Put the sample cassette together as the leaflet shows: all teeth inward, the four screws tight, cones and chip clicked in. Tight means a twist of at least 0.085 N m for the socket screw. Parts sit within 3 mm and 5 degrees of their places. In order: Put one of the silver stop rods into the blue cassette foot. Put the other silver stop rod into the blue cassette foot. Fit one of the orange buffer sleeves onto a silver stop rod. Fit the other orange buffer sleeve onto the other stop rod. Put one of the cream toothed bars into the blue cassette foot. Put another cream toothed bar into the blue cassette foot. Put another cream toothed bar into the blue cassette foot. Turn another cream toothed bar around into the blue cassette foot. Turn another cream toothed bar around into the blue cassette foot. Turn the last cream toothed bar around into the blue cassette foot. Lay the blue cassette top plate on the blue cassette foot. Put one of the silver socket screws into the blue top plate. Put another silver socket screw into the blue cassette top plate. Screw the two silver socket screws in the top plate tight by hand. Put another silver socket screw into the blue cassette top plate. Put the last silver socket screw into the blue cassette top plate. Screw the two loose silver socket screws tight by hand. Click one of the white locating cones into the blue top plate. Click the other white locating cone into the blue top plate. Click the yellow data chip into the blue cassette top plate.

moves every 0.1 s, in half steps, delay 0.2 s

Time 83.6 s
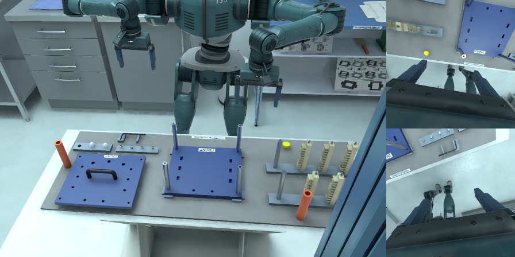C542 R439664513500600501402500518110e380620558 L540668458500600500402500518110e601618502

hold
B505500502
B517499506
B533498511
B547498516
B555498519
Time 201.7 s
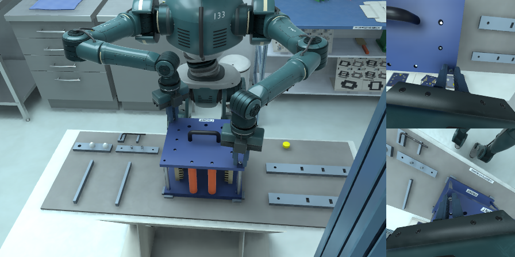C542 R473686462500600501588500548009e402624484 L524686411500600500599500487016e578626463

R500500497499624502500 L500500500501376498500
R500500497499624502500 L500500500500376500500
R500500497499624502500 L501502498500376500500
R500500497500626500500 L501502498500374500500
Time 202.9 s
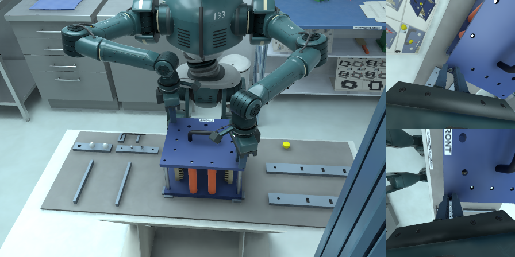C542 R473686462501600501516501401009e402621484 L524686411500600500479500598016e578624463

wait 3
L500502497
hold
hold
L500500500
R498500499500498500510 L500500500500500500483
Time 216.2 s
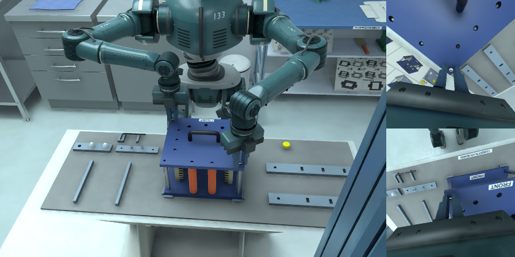C542 R473686462500600501598500482009e401624484 L524686411500600500586500551017e578626463

R498500499500624500500 L500500500500374500500
R498500499500624500500 L500502500500376500500
R498500499500598500500 L500500500500402500500
R498500499500552500500 L500500500500450500500
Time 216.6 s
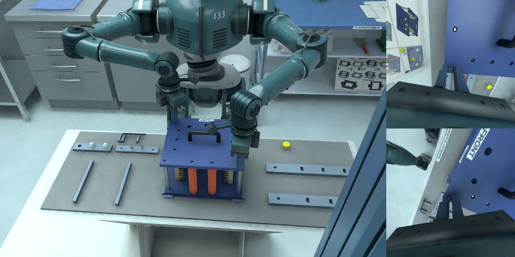C542 R473686462501600501548501412009e402622484 L524686411500600500513500599017e577624463

hold
hold
hold
R498500499499498502510 L500500500500500500483
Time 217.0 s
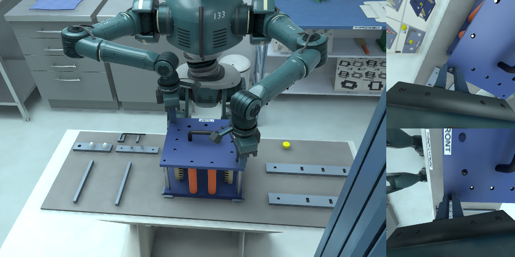C542 R473686462501600501515501401009e401622484 L524686411500600500480500598017e578624463

R498500499499498502508
hold
hold
R500500500500474500500 L500500497500526500500
R500500500500426500500e503496500 L500500497500574500500
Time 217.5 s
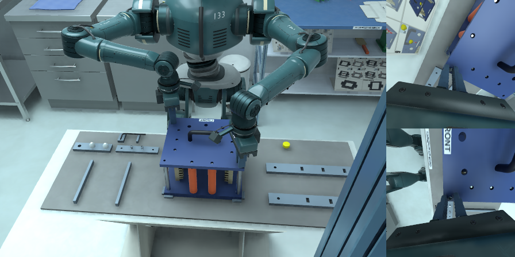C542 R473686462500600501516500401017e401622484 L524686411500600500480500598009e578624463

R500500500500390500500 L500500497500610500500
R501500498500378500500 L498500499500624500500
R500500500502376501500 L498500499500626500500e500502500
R501500498500374500500 L498500499500626500500
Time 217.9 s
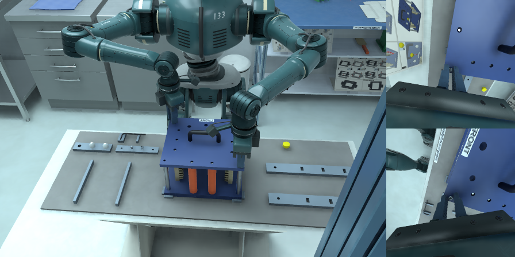C542 R473686462500600501558500418017e401621484 L524686411501600500524500597009e577625463

R501500498500374500500 L498500499500624500500
R498500499500376500500 L498500499500624500500
R500500500500376500500 L498500499500626500500
R500500500500376500500e500502500 L498500499500626500500
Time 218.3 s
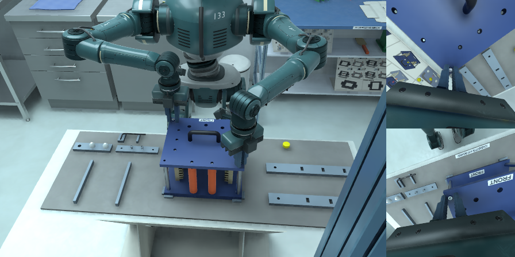C542 R473686461500600501600500494017e402624484 L524686411501600500591499541009e577626463

R500502500500374500500 L500500500500624500500
R500500500500376500500 L500500500502624501500
R500500500500376500500 L500500500502624501500e502496501
R500500500500376500500 L500500500500624500500
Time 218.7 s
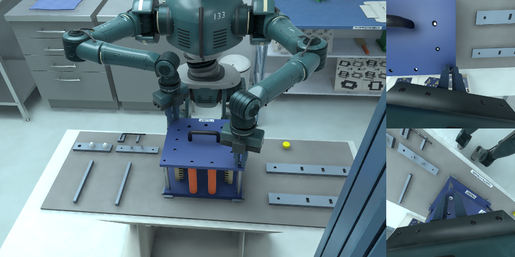C542 R473686461500600501567500574017e402625484 L524686411501600499589499454009e578627463

R500500500500374500500e496500502 L500500500499626502500
R500500500500374500500 L500500500500626500500
R500500500500376500500 L500500500500624500500
R500500500500376500500 L500500500500624500500
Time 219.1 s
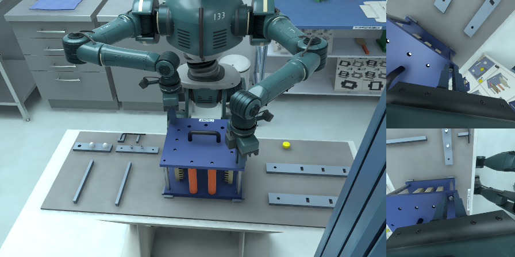C542 R473686461500600500483500599017e401626484 L524686411500600499520499402009e578627463

R500500500500376500500 L500500500500626500500
R500500500500376500500 L502500501500626500500
R500500500500376500500e500502500 L503500500500624500500
R499500502500374500500 L503500500501624498500
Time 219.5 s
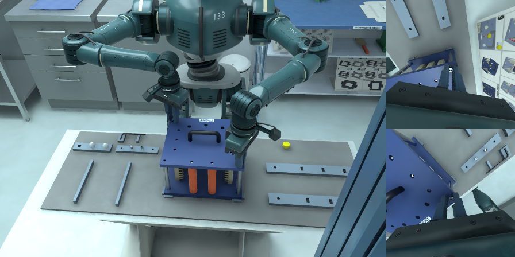C542 R473686461500600500412500548017e401628484 L524686411500600500435499424009e579628463

R499500502500374500500 L500500500501624498500
R500500500500376500500 L502500501501626498500
R500500500500402500500 L502500501500600500500
R500500500500450500500e503492500 L501502498500550500500
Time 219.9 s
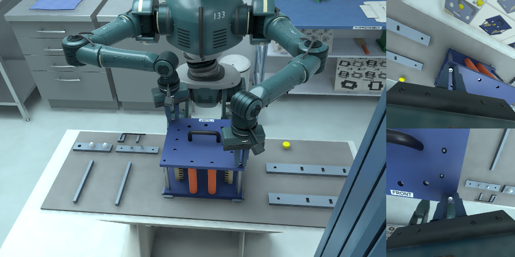C542 R473686462501600500408501461017e400629484 L524686411500600500400500502009e578629463

L501502498500514500500
hold
R501500498
hold
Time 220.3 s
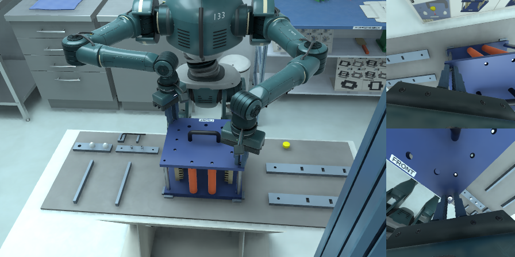C542 R473686462501600501433501425017e401628484 L524686411500600500411500546008e578630463

hold
R500500500500500500483 L501502498500500500518
hold
hold
hold
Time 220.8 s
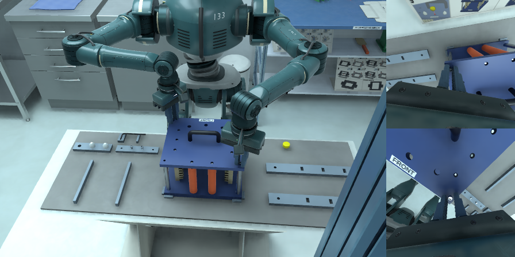C542 R473686462501600501433501426017e401628484 L524686411500600501411500546008e578630463

L500500500
hold
R498500499499526502500 L500494500
R498500499499574502500 L500480500
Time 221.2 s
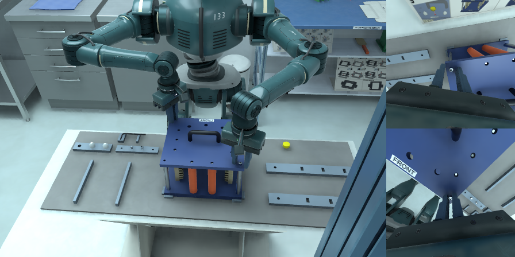C542 R473686462501600501433501426009e401628484 L524686411500600500411500546026e578630463

R501500498500610500500 L507470504500492500500
R501500498500624500500 L521468510500482500500
R501500498500626500500 L532476515500454500500e538482514
R501500498500624500500 L540484518500416500500e544484517
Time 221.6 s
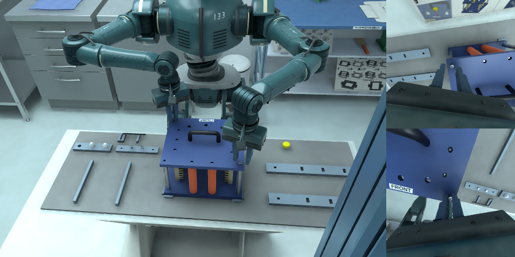C542 R473686462501600500404501472009e401628484 L525682411500600500409500543026e579628463

R500500497500624500500 L544492522500390500500e545486518
R500500497500626500500 L550496525500382500500
R500500497500626500500 L556494527500382500500
R500500497500624500500 L559494527502382501500
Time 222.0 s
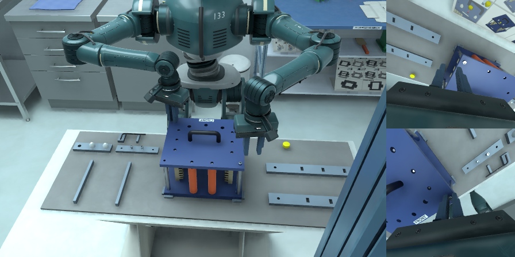C542 R473686462500600501419500558009e401627484 L534679416500600500402500482026e588625466

R500500497500624500500e499488502 L560494528502382501500
R500500497500624500500 L560494528502382501500
R500500497499624502500 L557494528500384500500
R500500497499626502500 L557494528500382500500
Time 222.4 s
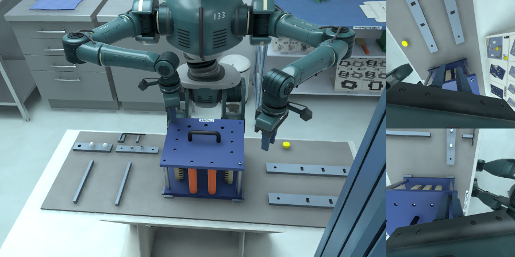C542 R473686462500600501495499600009e401626484 L546677421499600499449499414026e600624473

R500500497499626502500 L557494528500382500500e546494539
R500500497500626500500 L559494530502382501500e543494539
R500500497500624500500 L557494528502382501500e540498540
R500500497499624502500 L557494528503382500500e539496544
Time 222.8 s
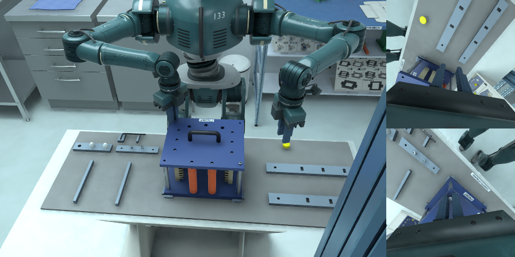C542 R473686462500600501575499566009e402625484 L558676428500600499530499405026e610624481

R500500497499624502500 L557494528501382498500
R498500499499626502500 L556494530500382500500
R500500500500626500500e499490502 L556494530500382500500
R500500500500624500500 L556492530500382500500
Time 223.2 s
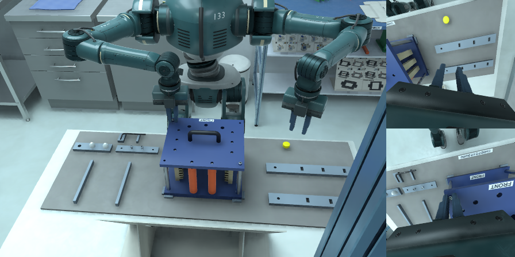C542 R473686461500600501598500483009e402624484 L570675434500600499592499460026e618623490

R500500500500624500500 L555494528501388498500
R502500501500626500500 L550496527503398500500
R502500501500598500500e502488501 L540496521500418500500
R501500498500550500500 L526496512500446500500
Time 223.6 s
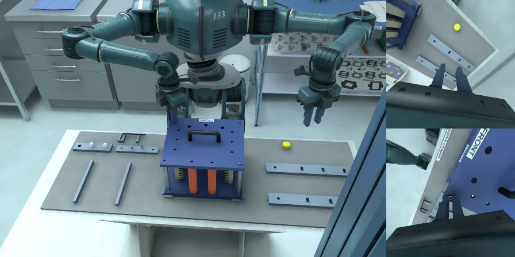C542 R472686462500600501548501412009e402622484 L582673440501600500592499540026e625624500

L513498506500472500500
R501500498500502500500 L504500501500488500500
hold
hold
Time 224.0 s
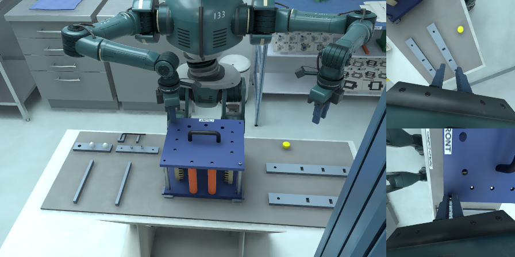C542 R473686462500600501516501401008e402621484 L587673443501600500572500569026e628626505

R500500500500500500518
hold
hold
R500500500
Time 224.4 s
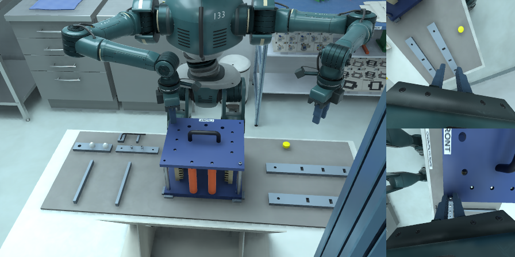C542 R473686462500600501515501401017e402621484 L587673442501600500572500570026e628626505

R500498500
R500488500
R497476500500496500500
R480470501500476500500
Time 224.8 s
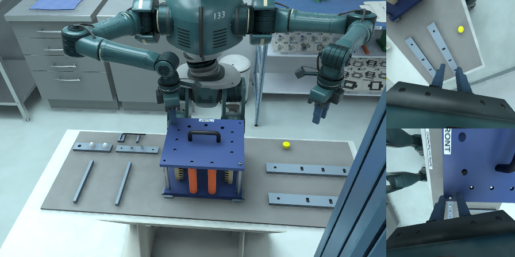C542 R473686462500600501516501401026e402621484 L587673442501600500572500570026e628626505

R462476504500454500500
R442502506500434500500
R431536504500422500500
R427570506500414500500
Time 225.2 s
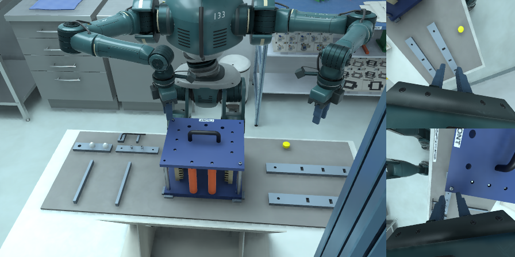C542 R467681462500600501537501407026e398619487 L587673442501600500572500570026e628626505

R428590507500412500500
R430598508500414500500e455540543
R434594506500418500500
R445586506500430500500
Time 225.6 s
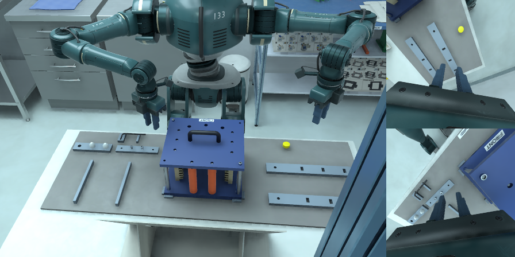C542 R452696463500600501584501446026e387628495 L587673442501600500572500570026e628626505

R459576505500446500500
R473564501499468502500
R486552501
R496536499
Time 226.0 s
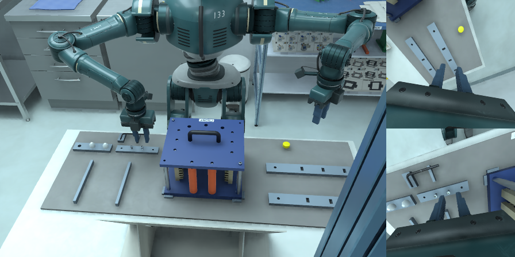C542 R442713465500600502599500488026e382635502 L587673442501600500572500570026e628625505

R500518500
R500508500
R500502500
hold
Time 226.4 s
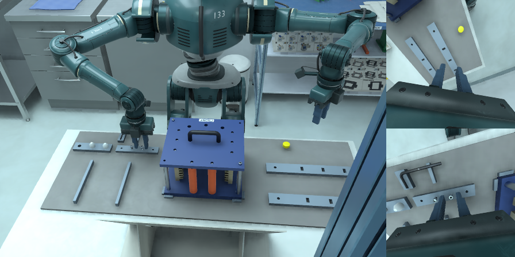C542 R441720465499600501600501491026e382638502 L587673442501600500572500570026e628625505

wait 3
R503502500
R503502500501500498474
hold
R500502500
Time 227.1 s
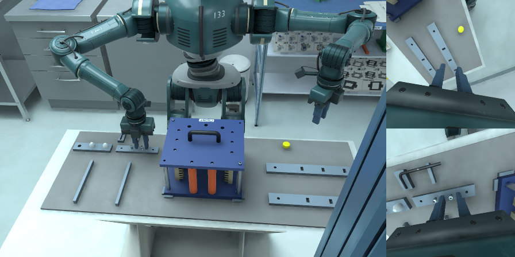C542 R441720465500600501600501491026e382638502 L587673442501600500572500570026e628625505

hold
hold
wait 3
R500490500
R500474500
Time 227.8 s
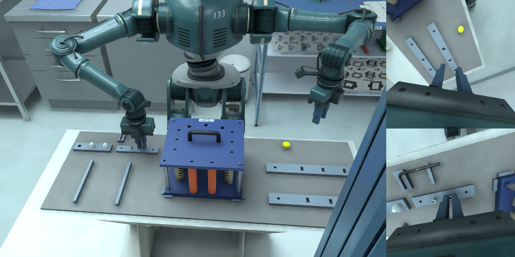C542 R441720465500600502600500490008e382638502 L587673442501600500572500570026e628625505

R506452500
R514436499500498500500
R531420498500484500500e510462485 Le498500499
R549408495500470500500e521454473
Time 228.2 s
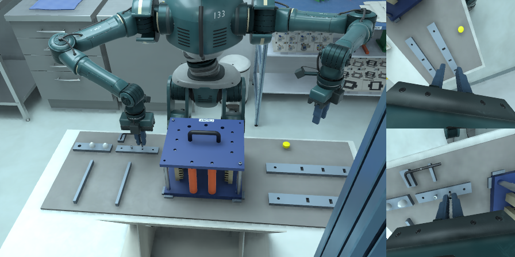C542 R442713465500600501600500490008e381636502 L587673442501600500572500570026e628625505

R561398494500464500500e534452463
R568394495500464500500e538450462
R576398494500464500500
R583406492500462500500
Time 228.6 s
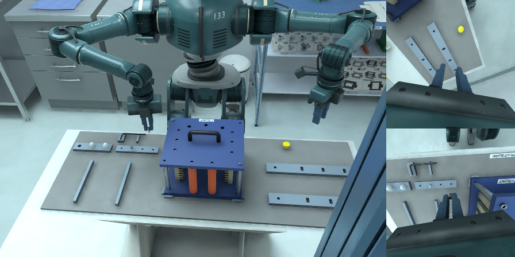C542 R452693463500600501599500511008e385628498 L587673442501600500572500570026e628626505

R597424491502454501500
R610444489500446500500
R620470487500436500500
R625488486498432499500
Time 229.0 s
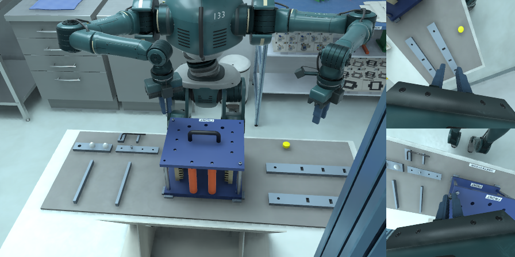C542 R471675462499600501591500541008e398618488 L587673442501600500572500570026e628625505

R627504488501432498500
R625514486501434498500
R622518486498436499500
R618516485497440497500
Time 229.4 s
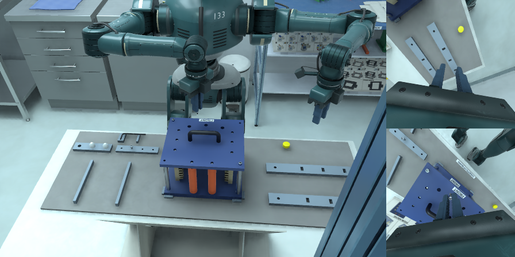C542 R497673459499600502562500579008e421617476 L587673442501600500572500570026e628625505

R605514488498446499500
R591514489498454499500
R567516492498466499500
R545518494500476497500
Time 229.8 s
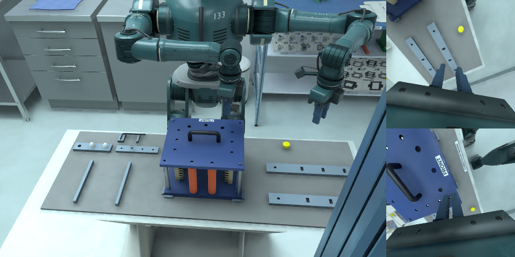C542 R520676457499600501524500597008e445620472 L587673442501600500572500570026e628625505

R522516495
R507512495498496499500
R500508497
hold
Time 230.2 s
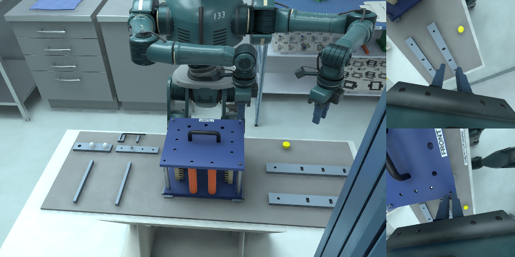C542 R529679456500600500510500600008e456623472 L587673442501600500572500570026e628625505

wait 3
R499502502502500501500
R500504503
R500512503
R500516500
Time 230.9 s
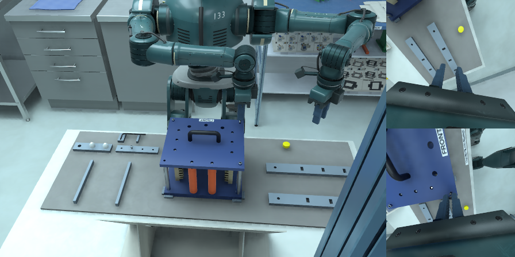C542 R529680456500600500509500600008e456623472 L587673442501600500572500570026e628625505

R500512500
hold
hold
R500510500
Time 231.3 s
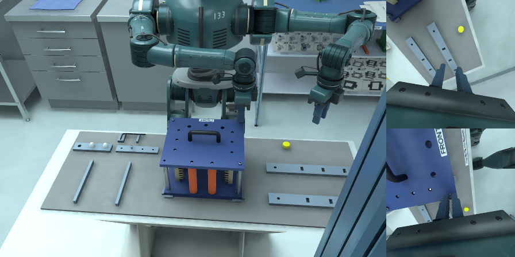C542 R529683456499600501509500600008e456625472 L587673442501600500572500570026e628626505

R500520500
R500518500
hold
hold
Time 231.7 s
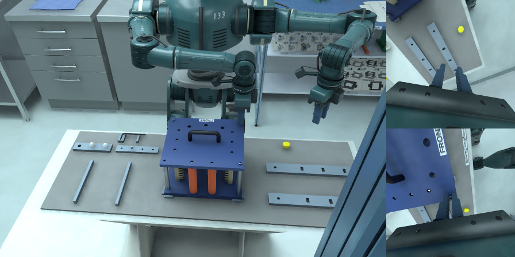C542 R529685456500600501509500600009e456626472 L587673442501600500572500570026e628626505

R500504500500500500512
hold
hold
hold
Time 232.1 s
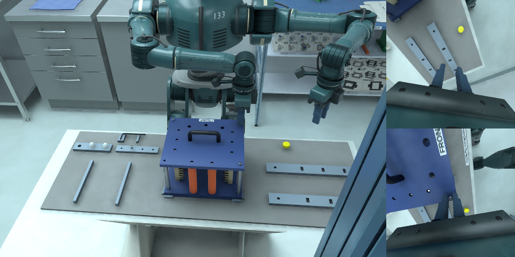C542 R529685456499600500509500600016e456626472 L587673442501600500572500570026e628625505

R498492499
R498480499
R489472501500496500506 L486502504500496500497
R468470504500488500500 L460504510500490500500
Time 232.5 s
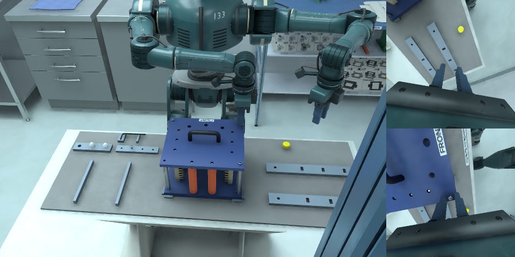C542 R529684456499600500509500600020e456626472 L587673442501600500572500570026e628626505

R437478506500474500500 L426506518500484500500
R410490510500458500500 L398508523500478500500
R389498510500446500500 L380512529500472500500
R376500512500440500500e376496515 L370514531502470501500e454478434
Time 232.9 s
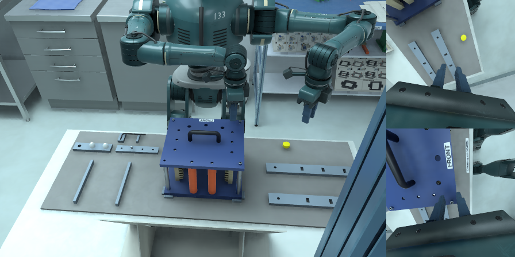C542 R520679457500600500496500600026e449623471 L576674445501600500565500576023e626625502

R368500513502438501500 L369514533502468501500
R364500515502438501500 L370512531500468500500
R364502515502436501500 L382512530502470501500
R364504515500434500500 L396514526500474503500
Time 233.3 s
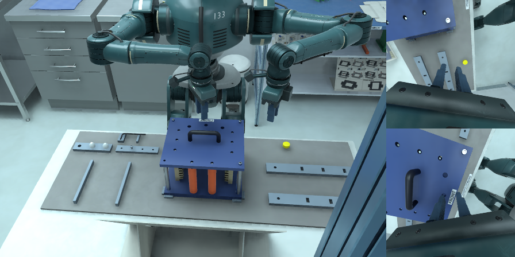C542 R494679459500600500455500589026e424622474 L549677452501600500547499588023e617621489

R365516513502432501500 L423520519500480503500
R368530513502432501500 L454530511500490500500
R376550512502440501500 L480532504500496500500e480506486
R387570511500452503500e424530580 L494526500e495504496
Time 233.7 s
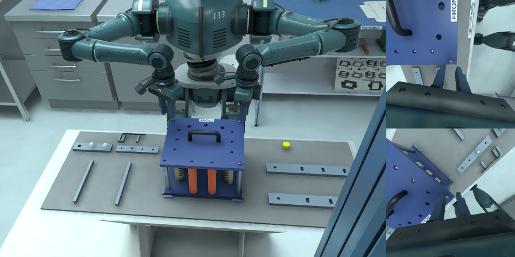C542 R466681462501600500419501558026e398626486 L530680457500600501532499595023e604620476

R400588509500460503500 L500514500
R413596507502464501500
R425598507500468500500
R439590506500472500500
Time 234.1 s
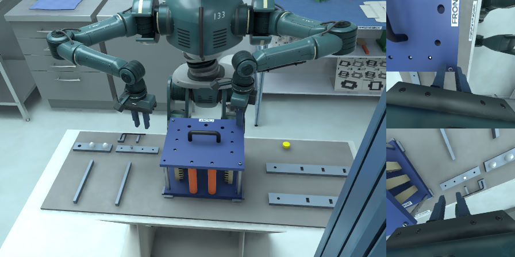C542 R443697464500600500404500528026e381633503 L529685457500600500532499595023e601621474

R458576506499478502500
R477562502
R492546501
R498528499
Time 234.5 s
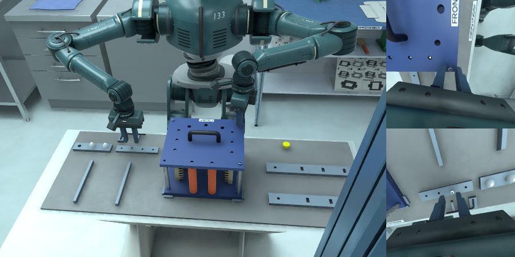C542 R432714466500600500400500509026e376640512 L529685457500600501532499595023e601621474

R500512500
hold
R500500500
hold
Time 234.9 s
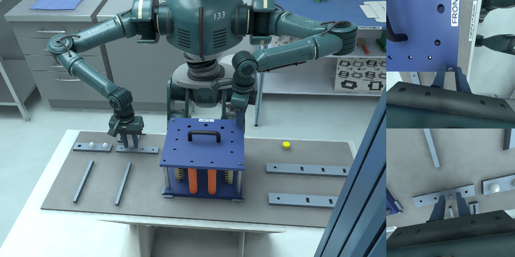C542 R431720466500600500400500509026e376642512 L529685457500600501532499595023e601621474

hold
hold
R500502500
R500506500503500500474
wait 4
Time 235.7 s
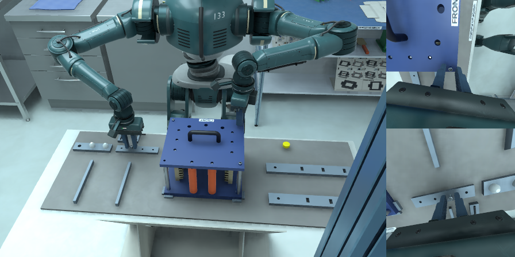C542 R431720466500600501400500509015e376643511 L529685457500600501532499595023e601621474

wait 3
L500502500
L498506499500500500477
hold
hold
